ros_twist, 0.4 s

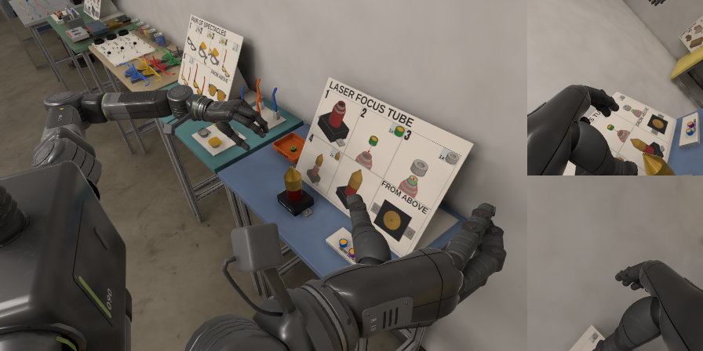R 469 -210 472, 59 79 -18, 80 -59 6, 96, tips 15 -12 123, 21 106 124, 4 106 125, -13 107 122, -28 104 102. L 400 321 226, 55 -47 -69, -45 53 -72, 75, tips 15 -2 125, 24 -92 126, 6 -92 126, -10 -40 66, -22 -39 59. Base. Camera 297 -415 756, 11 74 -66, 95 -27 -14

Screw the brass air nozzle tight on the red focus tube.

right_twist: {linear: {x: -0.005, y: 0.001, z: 0.002}, angular: {x: 0.00, y: 0.00, z: 0.00}}
right_gripper: {position: 0.096}
right_thumb: {thumb_x: 0.000, thumb_y: 0.000, thumb_z: 0.000}
right_index: {index_x: 0.000, index_y: 0.000, index_z: 0.000}
right_middle: {middle_x: 0.000, middle_y: 0.000, middle_z: 0.000}
right_ring: {ring_x: 0.000, ring_y: 0.000, ring_z: 0.000}
right_little: {little_x: 0.000, little_y: 0.000, little_z: 0.000}
left_twist: {linear: {x: -0.037, y: 0.013, z: 0.024}, angular: {x: -0.32, y: -0.16, z: 0.33}}
left_gripper: {position: 0.075}
left_thumb: {thumb_x: 0.000, thumb_y: 0.000, thumb_z: 0.000}
left_index: {index_x: 0.000, index_y: 0.000, index_z: 0.000}
left_middle: {middle_x: 0.000, middle_y: 0.000, middle_z: 0.000}
left_ring: {ring_x: 0.000, ring_y: 0.000, ring_z: 0.000}
left_little: {little_x: 0.000, little_y: 0.000, little_z: 0.000}
cmd_vel: {linear: {x: 0.000, y: 0.000}, angular: {z: 0.000}}
